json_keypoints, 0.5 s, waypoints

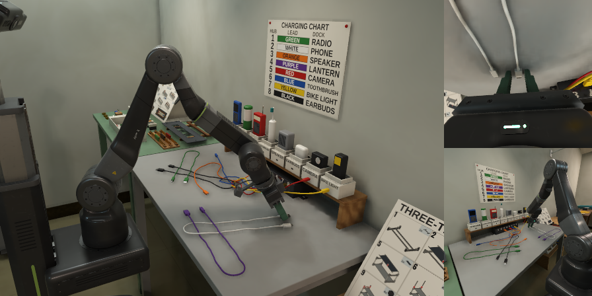R 568 -269 17, 46 -15 -87, 32 95 0, 28. Base. Camera -68 -1038 610, 44 82 -36, 88 -47 1
{"arm": {"points": [512.4, -251.2, 122.1, 560.1, -291.9, 17.0, 575.2, -246.6, 17.2]}, "base": [0.0, 0.0, 0.000]}

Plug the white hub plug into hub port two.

{"arm": {"points": [512.3, -251.4, 122.0, 564.4, -278.9, 17.0, 570.8, -259.9, 17.1]}}
